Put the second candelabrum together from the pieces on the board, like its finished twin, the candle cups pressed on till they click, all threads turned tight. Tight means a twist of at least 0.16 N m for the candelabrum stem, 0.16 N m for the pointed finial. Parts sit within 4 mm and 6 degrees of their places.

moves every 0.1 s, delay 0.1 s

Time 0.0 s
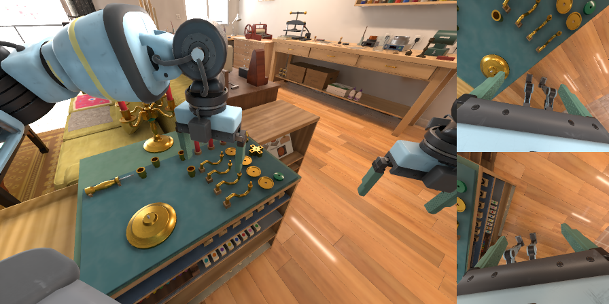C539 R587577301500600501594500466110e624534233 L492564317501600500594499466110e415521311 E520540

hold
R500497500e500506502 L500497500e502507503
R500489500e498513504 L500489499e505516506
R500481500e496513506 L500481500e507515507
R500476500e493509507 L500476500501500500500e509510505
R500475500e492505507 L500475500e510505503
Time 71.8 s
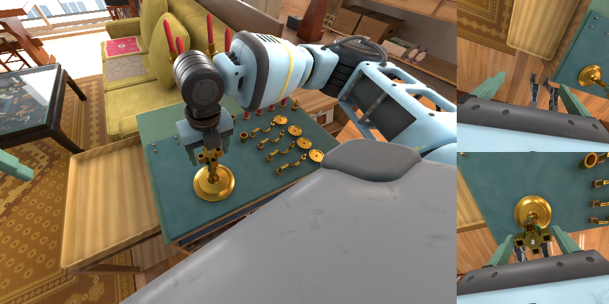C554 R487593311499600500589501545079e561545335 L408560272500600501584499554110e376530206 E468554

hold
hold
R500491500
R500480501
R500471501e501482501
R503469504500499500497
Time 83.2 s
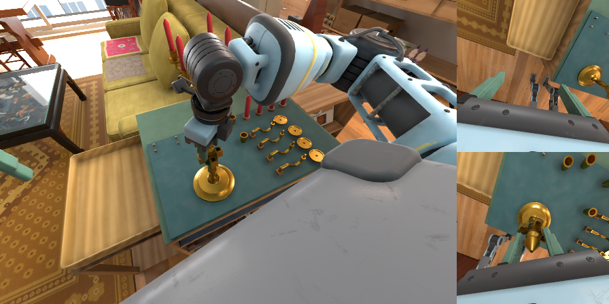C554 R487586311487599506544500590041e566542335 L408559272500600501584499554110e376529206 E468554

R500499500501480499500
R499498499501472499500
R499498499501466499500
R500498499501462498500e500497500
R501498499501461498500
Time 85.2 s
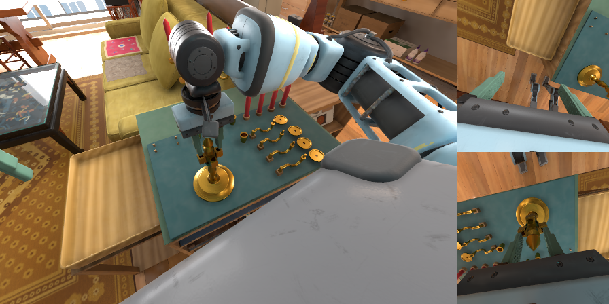C554 R488584310499600496415497447041e561542335 L408559272500600501584499554110e376529206 E468554

R500502501502462501500
R499502501502461501500
R500502500501462501500
R500501500501464501500e501498500
R500501501501470501500
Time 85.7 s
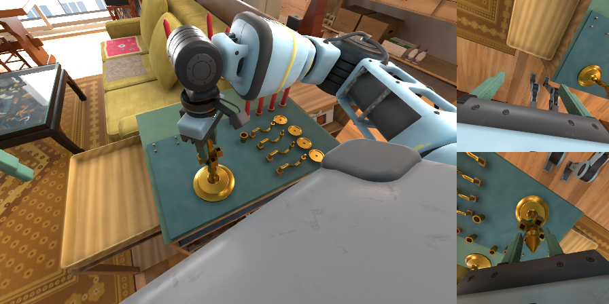C554 R487585311500600499471499404041e560544335 L408560272500600501584499554110e376530206 E468554

R500501501501480501500
R500501500501488500500
R500500500500493500500
hold
R500500500500499500500
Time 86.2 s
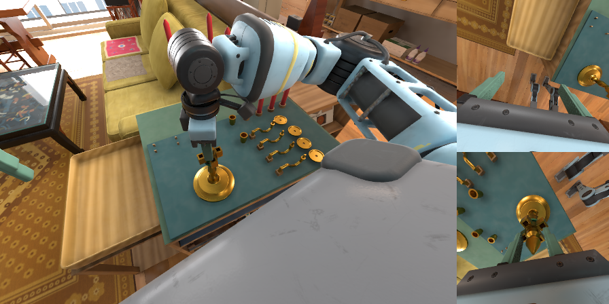C554 R487585311499600500506500400041e561544335 L408560272500600501584499554110e376530206 E468554

hold
hold
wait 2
R500502499
R501503499501500500473
hold
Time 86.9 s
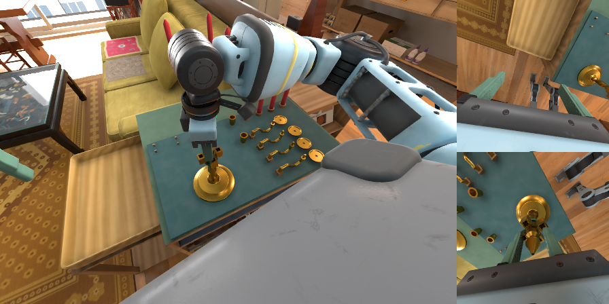C554 R487586310499600500507500400041e561544335 L408560272500600501584499554110e376530206 E468554

R500501500
hold
hold
R500501499
R500502499500503500500
R500502499500522500500
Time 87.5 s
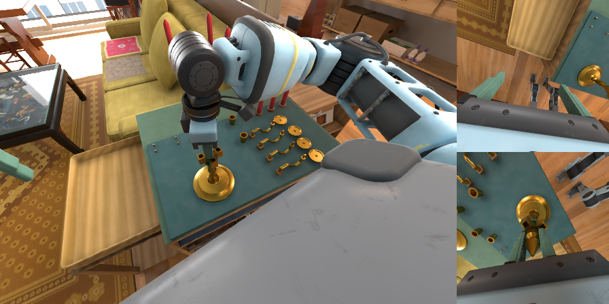C554 R488586311499600501507501400025e561544335 L408560272500600501584499554110e376530206 E468554

R500502499500543500500
R500502499500553500500e499498500
R500502499500555501500
R500502499500555501500
R500502500500555501500
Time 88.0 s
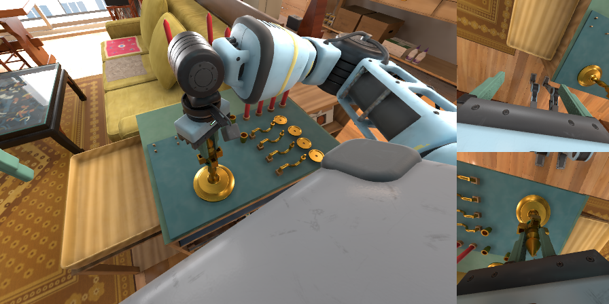C554 R488586310499600501432500427025e561544335 L408560272500600501584499554110e376530206 E468554

R500502500499556500500e500499500
R500502500499555500500
R501502500500555501500
R501502500500555501500 L500500500
R501502500500555500500e500499500
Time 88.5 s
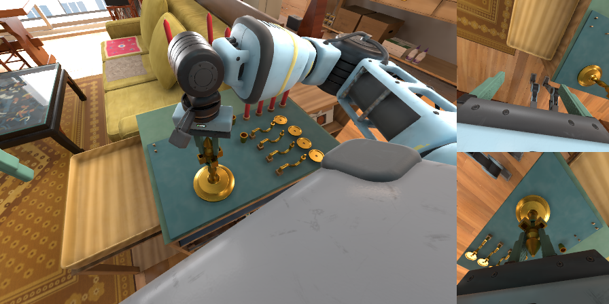C554 R487586310499600501402499520025e561544335 L408560272500600501584499554110e376530206 E468554

R501502500500555500500
R501502500500556500500
R501502500500556500500
R502502500500556500500e501498500
R502502499500555501500
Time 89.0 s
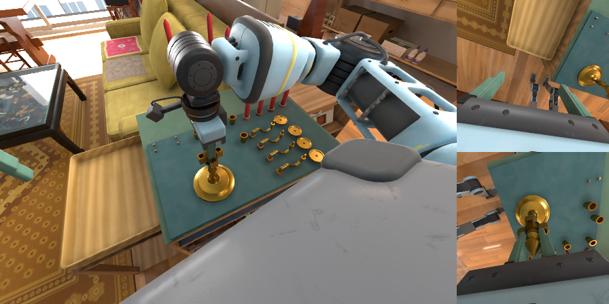C554 R487586310499600501466499594025e560544335 L408560272500600501584499554110e376529206 E468554

R502501499500555500500
R502501499500555500500
R502501499500556500500e500499500
R502501499500556500500
R502501499500555500500
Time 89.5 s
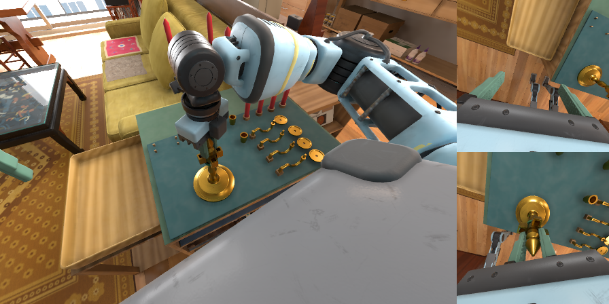C554 R487586311499600501563500578025e561543335 L408560272500600501584499554110e376529206 E468554

R502501498499555500500e501499500
R501501498499555500500
R501501498500555500500
R501501498500555501500
R501501498500555501500e502499500
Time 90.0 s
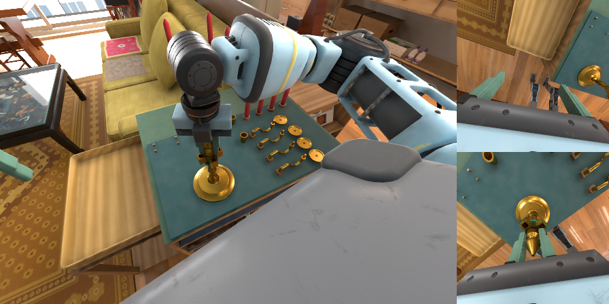C554 R487586311500600501599501488025e560543335 L408560272500600501584499554110e376529206 E468554

R501501498500555501500
R500501498500552501500
R500501498500533501500
hold
R500501499500502500500
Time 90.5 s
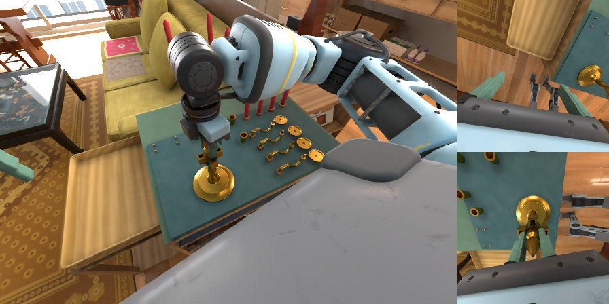C554 R488586311500600501561501421025e561543335 L408560272500600501584499554110e376530206 E468554

hold
R500501498500500500511
hold
hold
hold
R500500501500497500500
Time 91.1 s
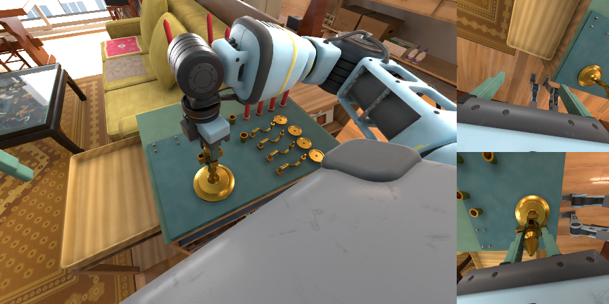C554 R488587310500600501561501421036e560543335 L408560272500600501584499554110e376530206 E468554

R500500501500478500500e501497500
R500500500500457500500
R500499500500446500500
R500500500500444499500
R500500501500445499500e499499500
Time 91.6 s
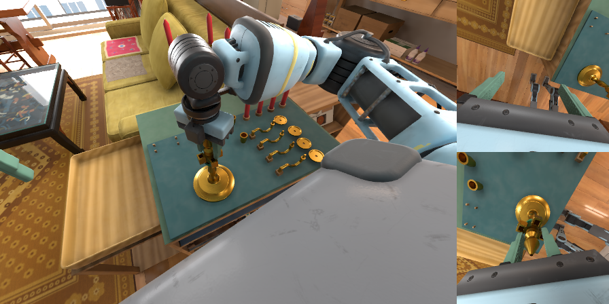C554 R487587310499600501593501463036e561543335 L408560272500600501584499554110e376530206 E468554

R500500500499445499500
R500500500500445500500
R500500500500445500500
R501500500500445499500e500498500
R500500500500445499500
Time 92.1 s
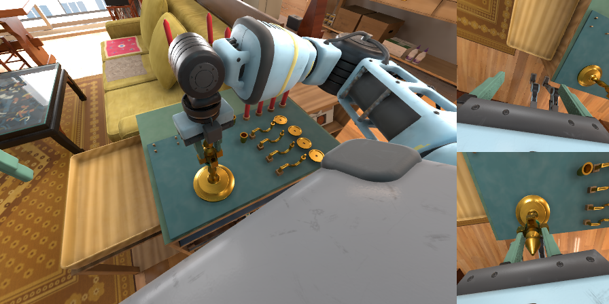C554 R488586310499600501580500561036e561544335 L408560272500600501584499554110e376530206 E468554

R500500500500444500500
R500500500500445500500
R500500500500445499500e499499500
R500500500500444499500
R500500500500444499500
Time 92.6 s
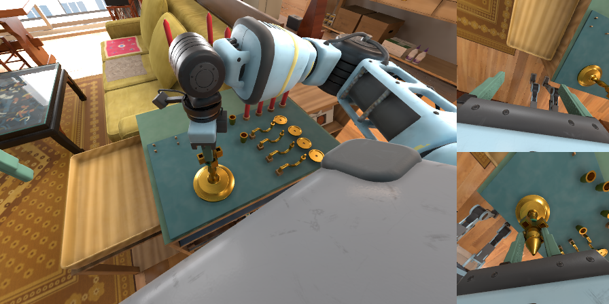C554 R488587310499600501489499599036e561544335 L408560272500600501584499554110e376530206 E468554

R500501500500445500500e500499500
R500500500500445500500
R500500500500445500500
R500500500500444499500
R500500500500444499500e499499500
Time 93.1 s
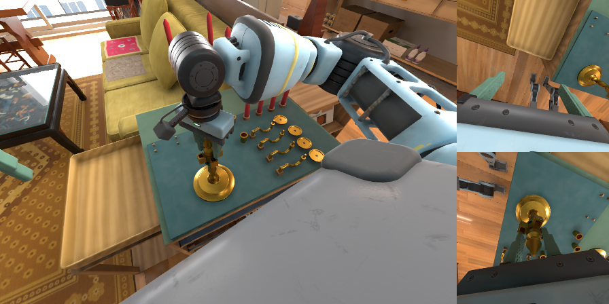C554 R488586310499600501409499541036e561543335 L408559272500600501584499554110e376529206 E468554

R500500500500445500500
R500500500500445500500
R500500500500444500500
R500500500500445500500e501498500
R500500500500445499500
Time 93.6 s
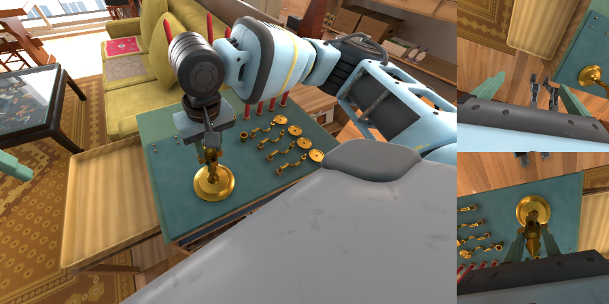C554 R488586310499600501418500443036e561544335 L408560272500600501584499554110e376529206 E468554

R500500500500445499500
R500500500500444500500
R500500500500448500500e501499500
R500500500500467500500
hold
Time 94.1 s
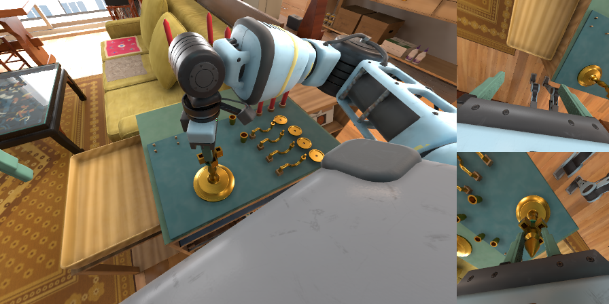C554 R488586310499600501506501400036e561544335 L408560272500600501584499554110e376529206 E468554

hold
R500500500500500500479
hold
hold
hold
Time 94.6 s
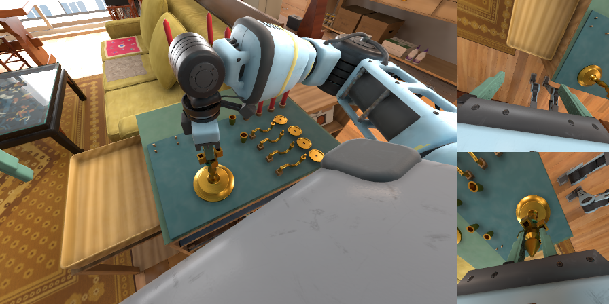C554 R488586311499600501516501401025e561544335 L408560272500600501584499554110e376530206 E468554

R500500499500504500500
R500500499500523500500
R500500499500544500500
R500500499500554500500
R500500499500556501500e500498500
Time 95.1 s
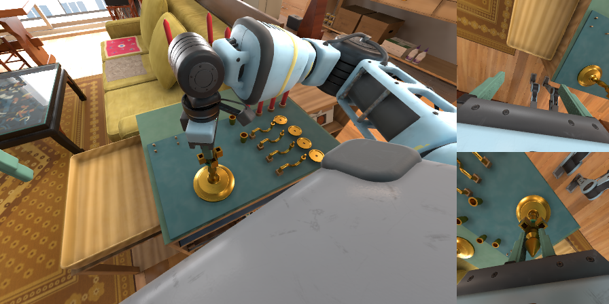C554 R488586310499600501483501401025e560544334 L408560272500600501584499554110e376529206 E468554

R500500499500555501500
R500500499500555501500
R500500499500555501500e501499500
R500500500500556501500
R501500500500556501500
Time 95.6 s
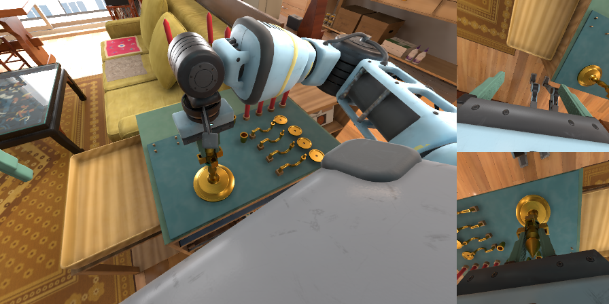C554 R488586310499600501407500464025e561544335 L408560272500600501584499554110e376529206 E468554

R501500500500555501500e501499500
R501500500500555501500
R501500500500556501500
R501500500500556501500e501499500
R501500500500556501500
